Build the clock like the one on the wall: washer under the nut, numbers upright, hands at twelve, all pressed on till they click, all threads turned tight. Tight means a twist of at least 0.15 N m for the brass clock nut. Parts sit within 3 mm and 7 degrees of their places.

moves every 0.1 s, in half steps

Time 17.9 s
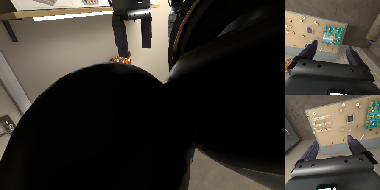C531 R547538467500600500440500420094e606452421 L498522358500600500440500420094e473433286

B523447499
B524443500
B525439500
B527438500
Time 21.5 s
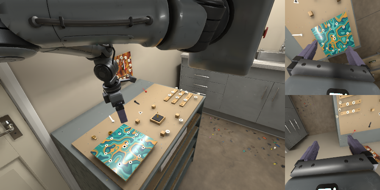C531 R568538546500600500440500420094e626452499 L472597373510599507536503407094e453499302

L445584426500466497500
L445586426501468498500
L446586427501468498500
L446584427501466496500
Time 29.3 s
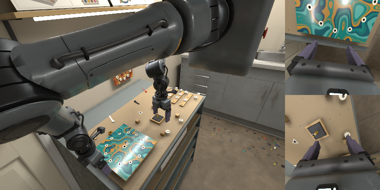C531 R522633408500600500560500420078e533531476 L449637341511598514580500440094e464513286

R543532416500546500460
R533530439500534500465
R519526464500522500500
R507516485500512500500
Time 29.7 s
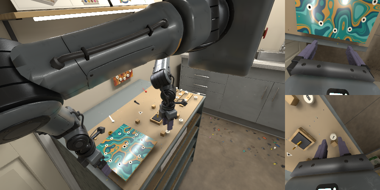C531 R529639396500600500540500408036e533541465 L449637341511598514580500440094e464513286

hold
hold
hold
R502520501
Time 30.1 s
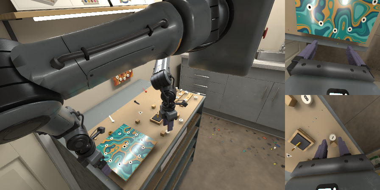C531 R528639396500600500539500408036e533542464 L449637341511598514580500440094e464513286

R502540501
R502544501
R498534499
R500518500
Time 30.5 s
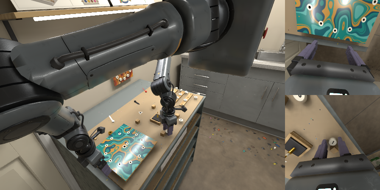C531 R529648396500600500539500408036e535546463 L449637341511598514580500440094e464513286

hold
R499500502
R500500500500500500464
R500500500
Re497494500
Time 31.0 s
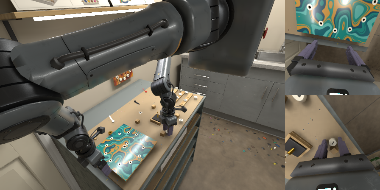C531 R529648396500600500539500408036e535547463 L449637341511598514580500440094e464513286

hold
hold
hold
hold
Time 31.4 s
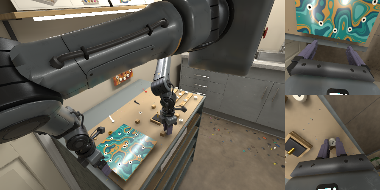C531 R529648396500600500539500408023e535546463 L449637341511598514580500440094e463513286

hold
hold
hold
R501478508500494500500
R504460524500484500500
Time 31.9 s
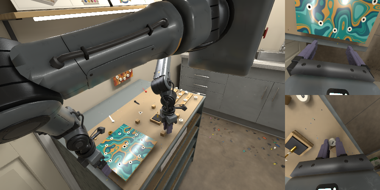C531 R529645398500600500542500409023e534545464 L449637341511598514580500440094e464513286

R507468560500470500500
R510484594498458499500e516452584
R512494614498454499500e527448593
R514498618500454500500e535448589
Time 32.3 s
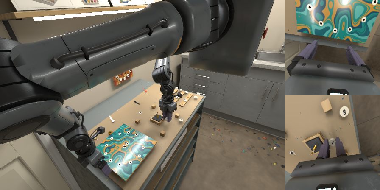C531 R531642419500600500568499427023e538535480 L449637341511598514580500440094e464513286

R515500616500454500500e549458588
R512500617500454500500e570474592
R512500617500454500500e589490590
R515500616500452500500e600494583
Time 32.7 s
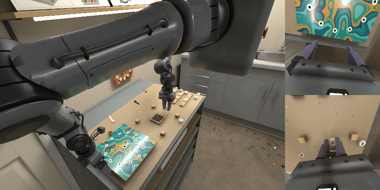C531 R534641444500600499589499454023e552529499 L449637341511598514580500440094e464513286

R515502614500452500500e592486568
R513506607500456500500e584490552
R508520575502464501500e558506527
R505534538502472501500e528518507
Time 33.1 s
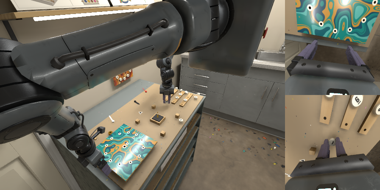C531 R537644464500600500599500483023e570527511 L449637341511598514580500440094e464513286

R501530511500484500500e514524499
R499518504500494500513e513522497
hold
hold
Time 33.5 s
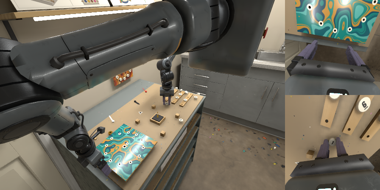C531 R537648465500600500599499488033e573532511 L449637341511598514580500440094e464513286

hold
hold
hold
hold
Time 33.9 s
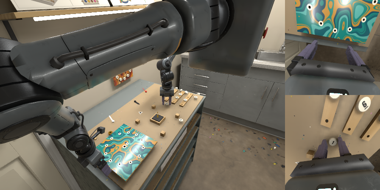C531 R537648465500600500599500488036e573532511 L449637341511598514580500440094e464513286

hold
hold
hold
hold
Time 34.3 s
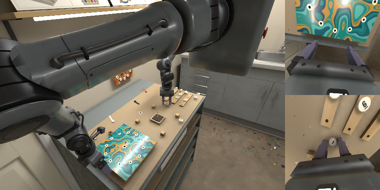C531 R537648465500600500599500488036e573531511 L449637341511598514580500440094e464513286

R503476490
R508454475
R521458440
R535474404
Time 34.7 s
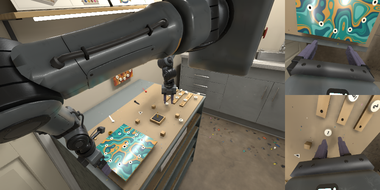C531 R540640455500600500599500488036e572530511 L449637341511598514580500440094e464513286

R540486383e447532461
R540490383e435540446
R540492383e432546435
R539494387
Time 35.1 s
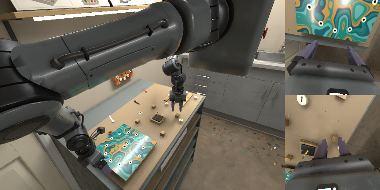C531 R549638429500600500599500488036e559538500 L449637341511598514580500440094e464513286

R530500413
R520508444
R509508476
R502504494
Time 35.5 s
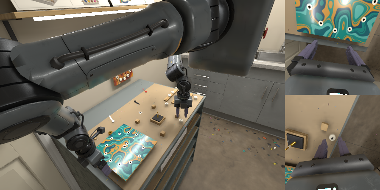C531 R553639419500600500599500488036e552546489 L449637341511598514580500440094e464513286

hold
R500500500
R500504500
R500520500
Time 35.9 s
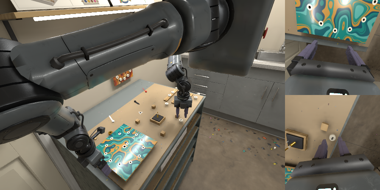C531 R552640419500600500599500488036e552546489 L449637341511598514580500440094e464513286

R500538500
R500542500
R500534500
R500518500
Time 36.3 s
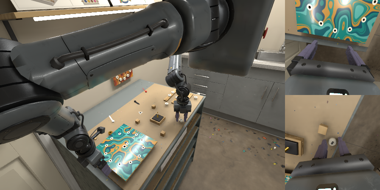C531 R553648419501600500599499488036e554550488 L449637341511598514580500440094e464513286

hold
hold
R500500500500500500464
hold
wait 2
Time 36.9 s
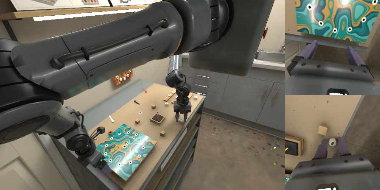C531 R552648419500600500599499488034e555550488 L449637341511598514580500440094e464513286

hold
hold
hold
hold
R504480508500512500500
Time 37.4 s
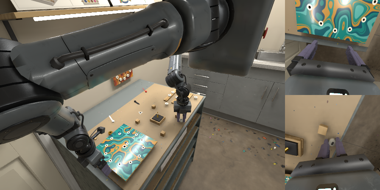C531 R553648419501600500599499487023e555550488 L449637341511598514580500440094e464513286

R507462519500526500500e508480525
R515466541500546500500e530478543
R522482558500562500500
R527494567500570500500
